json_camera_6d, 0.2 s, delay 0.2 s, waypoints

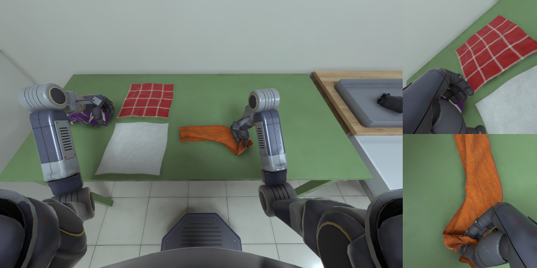R 171 41 649, 32 79 53, -58 -28 77, 2, tips 15 37 125, 20 54 126, 4 55 125, -13 49 122, -28 51 109. L -374 -68 623, 0 56 83, 0 83 -56, 52, tips 15 -14 124, 21 -80 125, 4 -80 125, -13 -81 122, -27 -83 109. Base. Head 0 56. Camera 1412, 0 -56 -83
{"right": {"position": [0.171, 0.041, 0.649], "rotation": [-0.753, 0.547, -0.366, -0.577, -0.281, 0.767], "gripper": 0.002, "thumb": [0.015, 0.037, 0.125], "index": [0.020, 0.054, 0.126], "middle": [0.004, 0.055, 0.125], "ring": [-0.013, 0.049, 0.122], "little": [-0.028, 0.051, 0.109]}, "left": {"position": [-0.374, -0.068, 0.623], "rotation": [1.000, 0.000, -0.004, -0.002, 0.829, -0.560], "gripper": 0.052, "thumb": [0.015, -0.014, 0.124], "index": [0.021, -0.080, 0.125], "middle": [0.004, -0.080, 0.125], "ring": [-0.013, -0.081, 0.122], "little": [-0.027, -0.083, 0.109]}, "base": [0.000, 0.000, 0.000], "head": [-0.001, 0.978]}

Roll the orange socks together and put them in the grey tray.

{"right": {"position": [0.153, 0.031, 0.675], "rotation": [-0.732, 0.566, -0.379, -0.481, -0.036, 0.876], "gripper": 0.000, "thumb": [0.020, 0.073, 0.107], "index": [0.019, 0.035, 0.117], "middle": [0.005, 0.046, 0.121], "ring": [-0.013, 0.049, 0.121], "little": [-0.028, 0.050, 0.110]}, "left": {"position": [-0.374, -0.068, 0.623], "rotation": [1.000, -0.007, 0.003, 0.007, 0.829, -0.559], "gripper": 0.052, "thumb": [0.015, -0.013, 0.124], "index": [0.021, -0.081, 0.124], "middle": [0.004, -0.081, 0.125], "ring": [-0.013, -0.081, 0.121], "little": [-0.027, -0.083, 0.109]}, "base": [0.000, 0.000, 0.000], "head": [-0.001, 0.978]}
